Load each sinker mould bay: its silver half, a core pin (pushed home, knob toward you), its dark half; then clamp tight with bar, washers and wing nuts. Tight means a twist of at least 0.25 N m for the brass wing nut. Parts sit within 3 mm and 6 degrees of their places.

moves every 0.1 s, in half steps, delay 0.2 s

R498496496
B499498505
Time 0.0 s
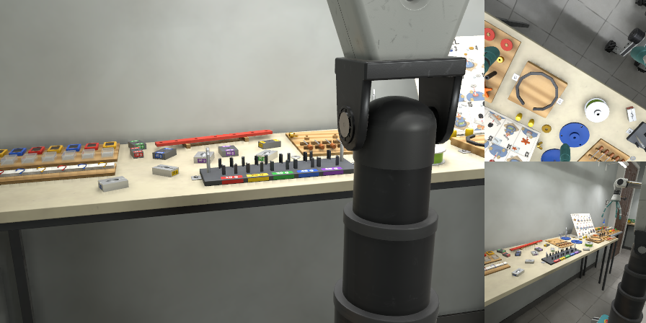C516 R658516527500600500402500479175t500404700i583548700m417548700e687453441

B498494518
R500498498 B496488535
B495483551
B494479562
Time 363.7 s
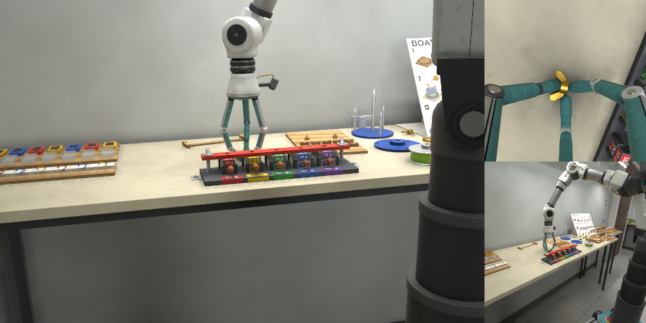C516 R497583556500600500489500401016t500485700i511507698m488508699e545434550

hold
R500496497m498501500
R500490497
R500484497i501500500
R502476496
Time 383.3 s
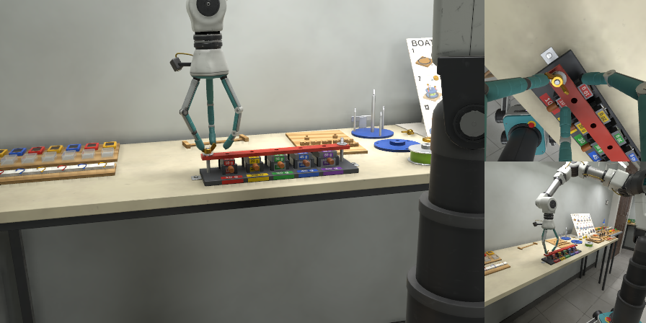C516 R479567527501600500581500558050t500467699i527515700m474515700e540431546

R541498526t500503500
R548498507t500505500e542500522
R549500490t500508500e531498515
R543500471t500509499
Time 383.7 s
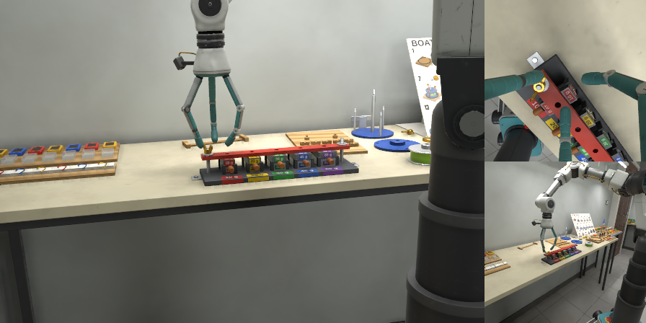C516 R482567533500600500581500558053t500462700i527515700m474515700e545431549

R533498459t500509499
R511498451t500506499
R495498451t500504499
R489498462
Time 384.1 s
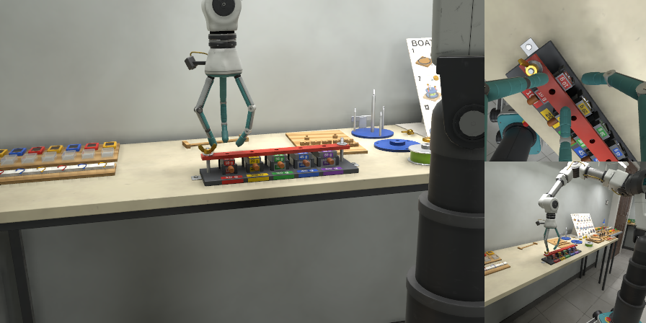C516 R488567530500600500582500558047t500471700i527515700m474515700e547430549

Rt500497500
Rt500494501
Rt500493501
Rt500492502
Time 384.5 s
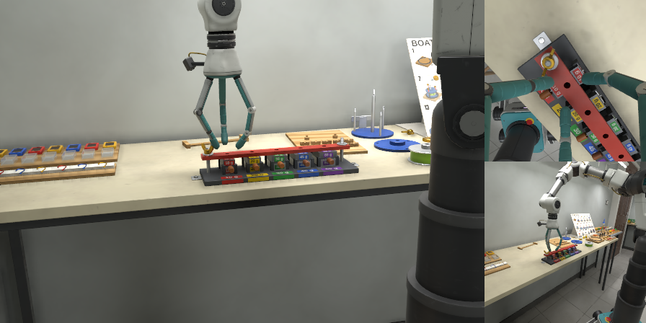C516 R487567525500600500582500558043t500477698i527515700m474515700e543429547

Rt500492502
Rt500492502
Rt500493501
Rt500494501
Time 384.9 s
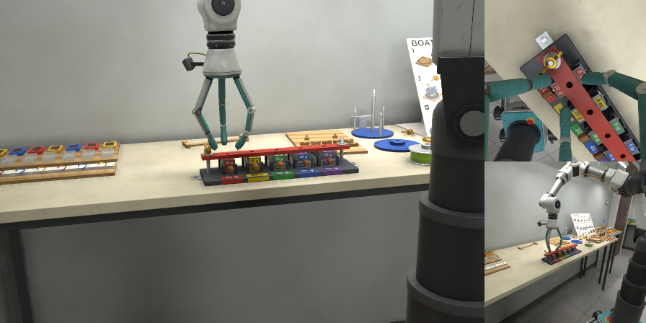C516 R487567525500600500582500558047t500472699i527515700m474515700e543429547

hold
hold
hold
R503500500t500496500
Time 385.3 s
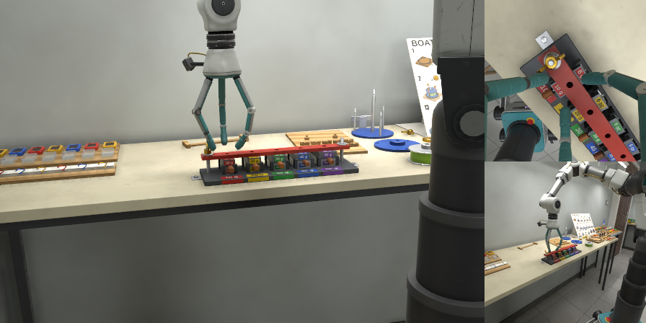C516 R487567525500600500581500558049t500469700i527515700m474515700e543429547

R507498502
R507490502t500497500
R506480500
R504468499t500501500
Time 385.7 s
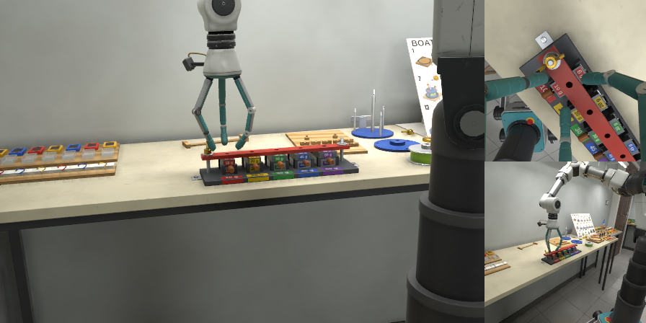C516 R487567525500600500581500558050t500467700i527515700m474515700e544429547

R504458499t500503500
R513450510t500504500
R532450525502500499500
R561460553503498497500
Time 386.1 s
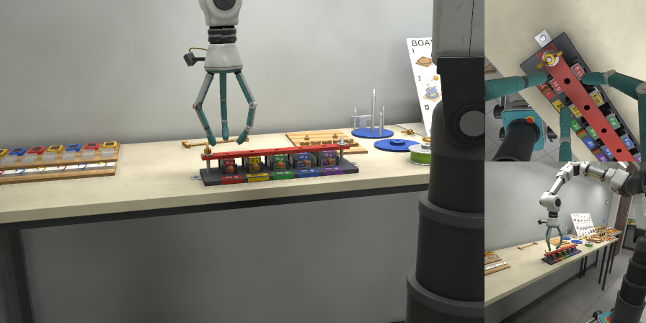C516 R487563525500600500581500558049t500468700i527515700m474515700e547426548

R589474579503496495500
R612484599505496493500
R622490609505496493500
R628492612506496492500
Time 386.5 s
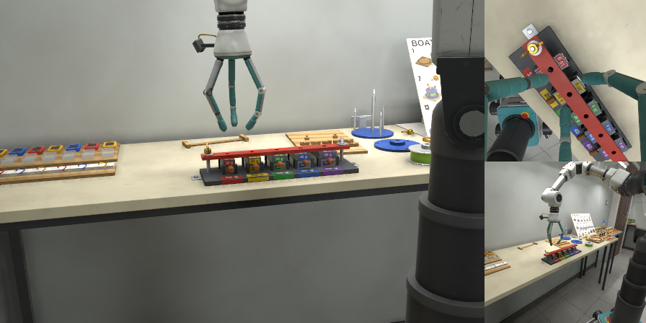C516 R496557534501600501581498559048t500470700i527515700m474515700e561423552

R629492611506496492500
R635494603508496488500
R640496593510496487500
R649500578514498483500
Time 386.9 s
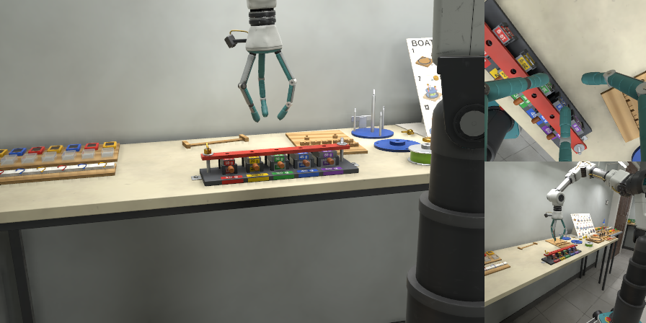C516 R516556552505600504579494560048t500470700i527515700m474515700e583426557

R654504566516498481500
R657504557517500477500
R659504553517500477500e553464479
R662504554517500477500
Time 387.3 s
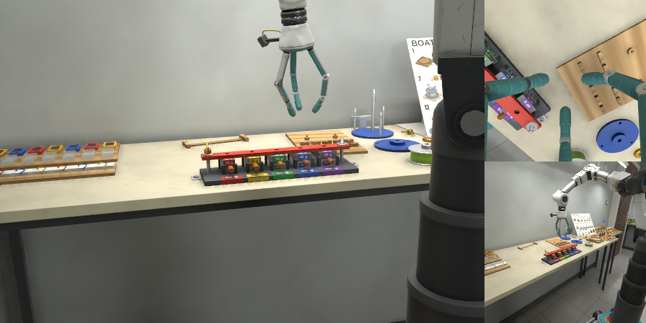C516 R539556565512599510578484561048t500470700i527515700m474515700e599426556

R662504554517500477500
R662506554517500477500
R660508555517500477500
R652514557516500479500
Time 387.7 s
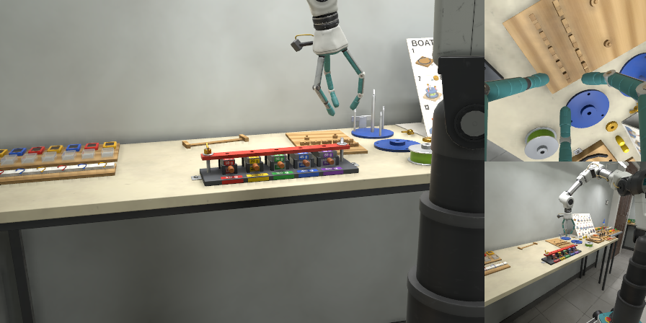C516 R567557576525595520575468559048t500470700i527515700m474515700e604418552

R639522560514500480500
R621532565514500483500
R606542565513500484500e496538520
R593548565511500485500
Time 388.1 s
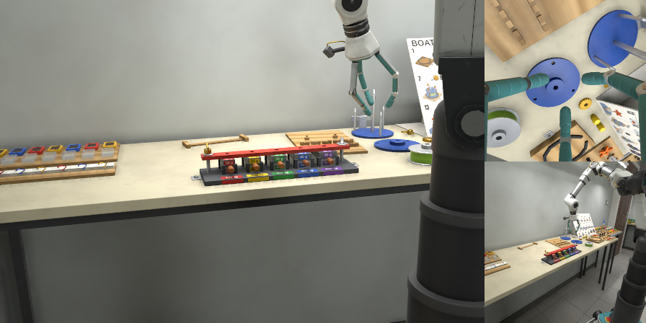C516 R588560584533591526571458556048t500470700i527515700m474515700e605416551

R586550563510500487500
R575546560509500489500
R564540550508500491500
R544526533
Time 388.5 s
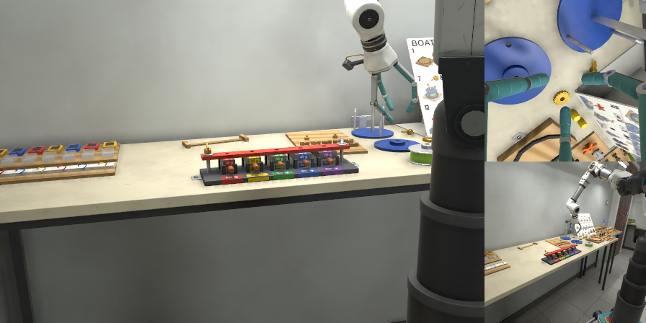C516 R603567595540586531568449553048t500470700i527515700m474515700e605423554

hold
hold
hold
hold
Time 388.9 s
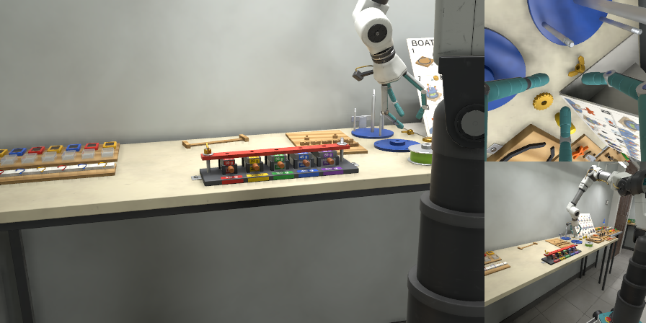C516 R610571601543584533566446552048t500470700i527515700m474515700e606427555

hold
Rt500503501i504503500m495503500
Rt500509498
Rm496502500
Rt500508498
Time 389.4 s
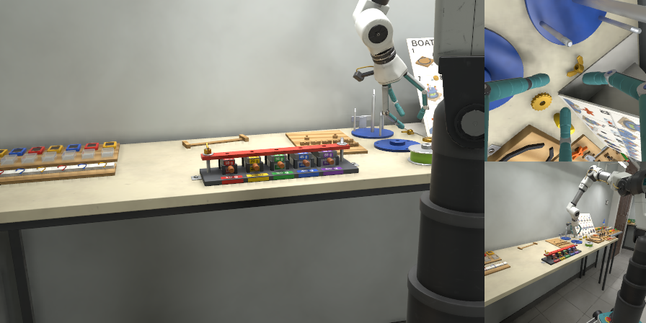C516 R610571601543584533566446552051t500474700i530517700m470517700e606427555

Rt500508498
Rt500508498
Rt500508498
Rt500508497
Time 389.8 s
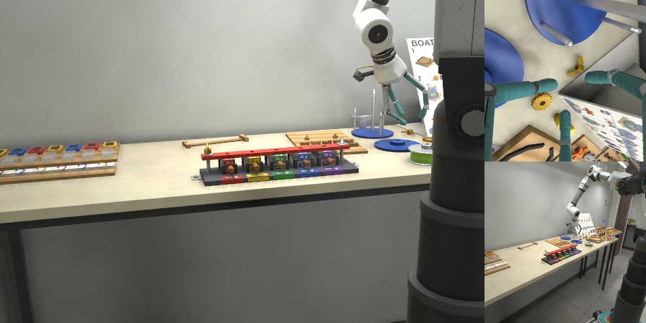C516 R610571601543584533566446552045t500485696i530518700m469518700e606427555

Rt500508497
Rt500508497
Rt500508497
Rt500508497
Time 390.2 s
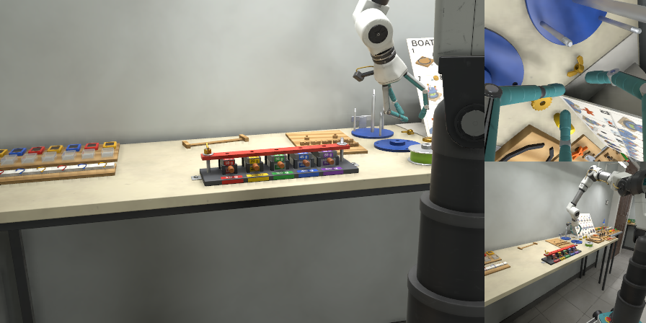C516 R610571601543584533566446552038t500496693i530518700m469518700e606427555

Rt500508497
Rt500508496
R503500500t500508496
R503516513t500507496
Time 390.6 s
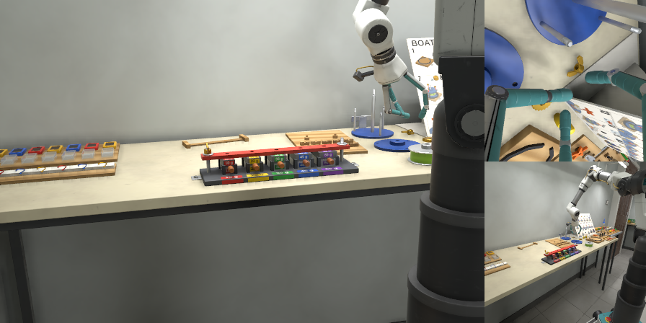C516 R610571601543584533566446552039t500506689i530518700m469518700e606427555

R502534527t500507496
R504550539t500507496
R505558540t500506497
R509558532t500505498
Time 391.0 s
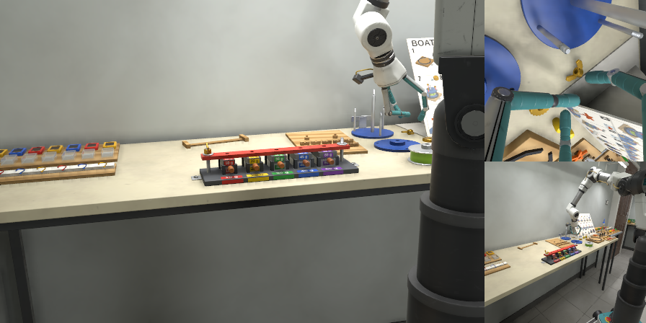C516 R610576605543584533566446552045t500516683i530518700m469518700e608432557

R511552519503500500500t500505498
R511536509t500505498
Rt500505498
Rt500505498
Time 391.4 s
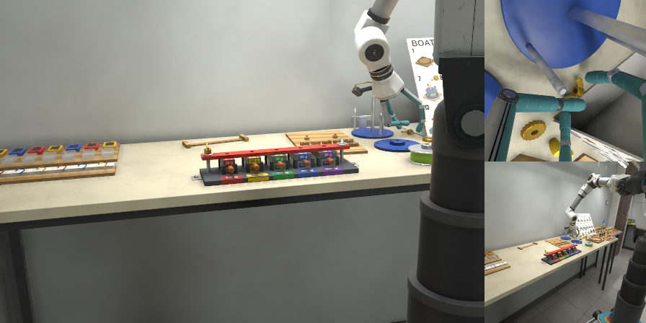C516 R611584609543584533566446552050t500523680i530518700m469518700e611442559

Rt500505498
Rt500505497
Rt500505497
Rt500505497
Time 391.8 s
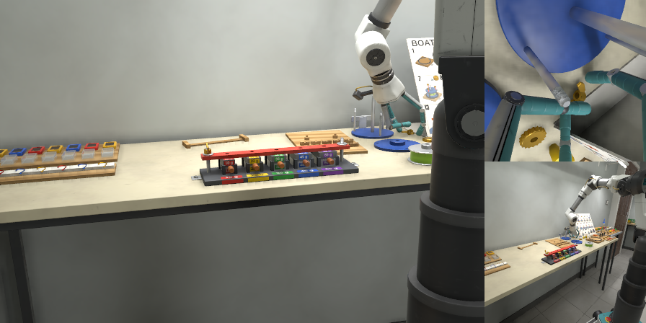C516 R611585609543584534566445551055t500530677i530518700m469518700e611443559

R499498496t500504498
R498498494t500504498
hold
hold
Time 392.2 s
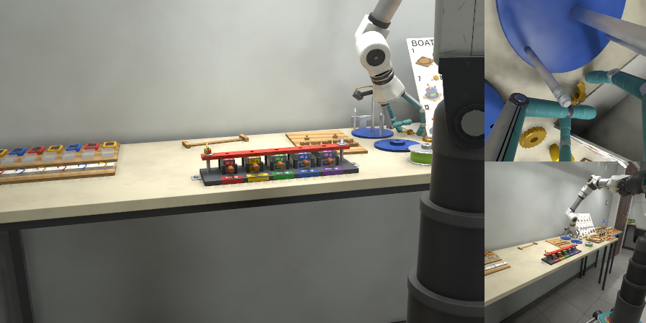C516 R611585609543584534566445552058t500536674i530518700m469518700e611444559

hold
Ri495497500m504497500
Ri497498501m503498501
Ri497498501
Ri497498501m503499501
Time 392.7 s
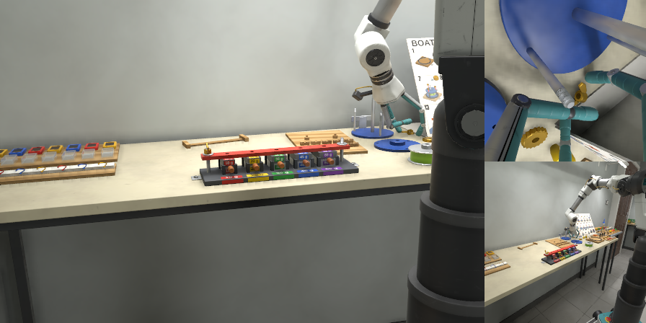C516 R611585609543584534566445552056t500537673i528517700m471516700e611444559

Rm503499501
R500498497i498498501m503498501
Ri498497501
Rm502498501
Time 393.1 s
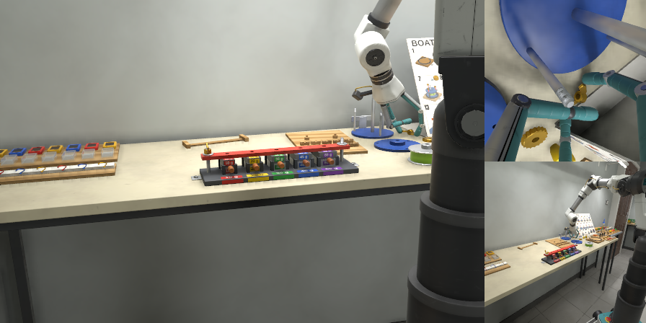C516 R611585609543584534566445551053t500537673i526516701m474516701e611444559

Ri497496501m503497501
hold
Ri497496500m503496500
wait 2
R500500497
R500496497
R500490497
R502484496
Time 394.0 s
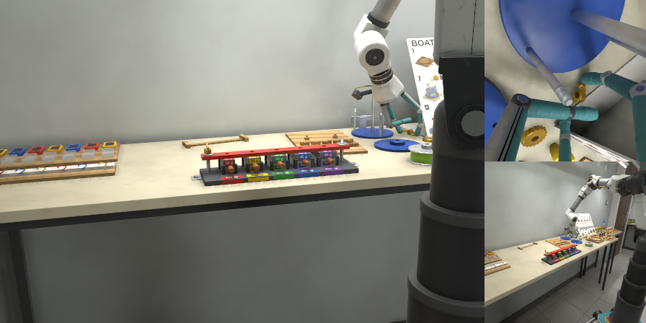C516 R611585609543583534566445551051t500537673i525514703m474514703e611443559

R502478496
R502470496i498498500m502499500
R499466490
R498462486
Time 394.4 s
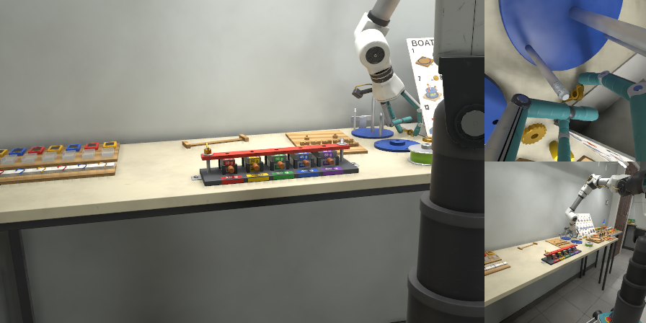C516 R611583609543584534566445552047t500537673i523511703m477511702e610440558

R498456476
R498452467
R499452462
R499454459
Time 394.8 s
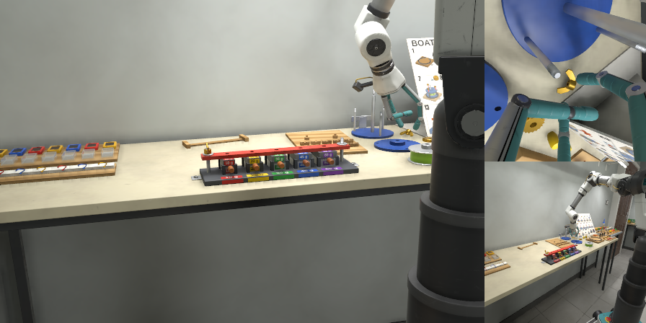C516 R611577607543584534566445551045t500537673i522510703m477511703e608433557

R500466469
R500480479
hold
hold
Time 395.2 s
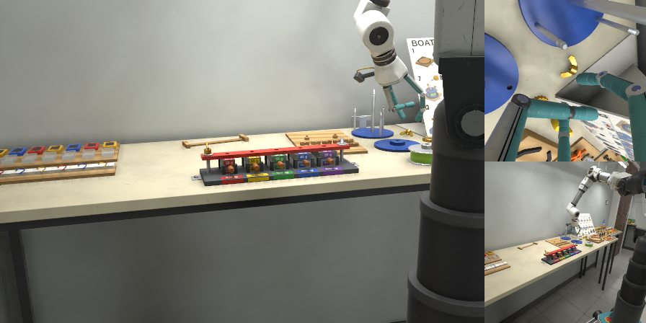C516 R610571602543584534566445551045t500537673i522510703m477511703e606427555

hold
Ri502504499m498503499
hold
Ri502503499m498503499
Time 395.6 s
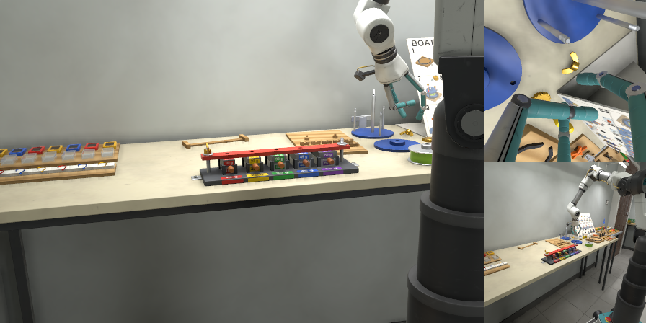C516 R610571601543584534566445551047t500537673i523512702m476512702e606426555

Ri503502499m498502499
Rm497502499
Ri503502499m497502499
Ri503502499m497502499
